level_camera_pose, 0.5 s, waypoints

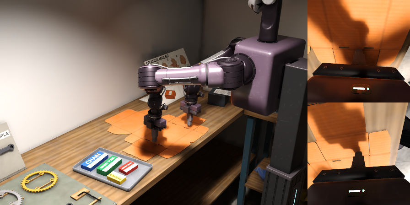R 203 892 1738, 0 100 0, 75 1 -67, 0. L 12 890 1554, 0 100 0, 75 0 -67, 0. Base. Camera 1770, 0 41 91, 100 -1 0
R551723684500600500575501433000 L503723639500600500575500433000 B500500500

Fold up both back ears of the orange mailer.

R541718705489599509573514433000 L478717639486598511580518442000
